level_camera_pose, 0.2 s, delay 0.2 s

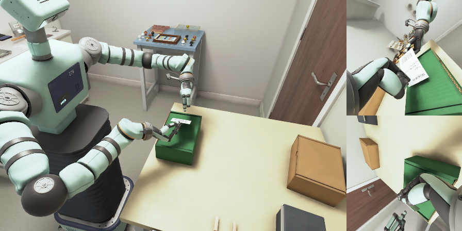R 26 518 576, 78 -27 56, 38 92 -9, 0, tips 10 36 103, 17 36 103, 4 41 106. L 57 533 695, 3 95 -31, -8 31 95, 0, tips 18 -37 67, 15 -41 105, 5 -36 62. Base. Camera 677, 1 63 77, 100 -1 0
R506630394578473556538592491000t500500500i500500500m500500500 L514633424503595469492531595000t500500500i500500500m500500500 B500500500

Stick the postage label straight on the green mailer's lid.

R506630395577474558539592490000t503504499i499496498m501495498 Lt501499500m500500501
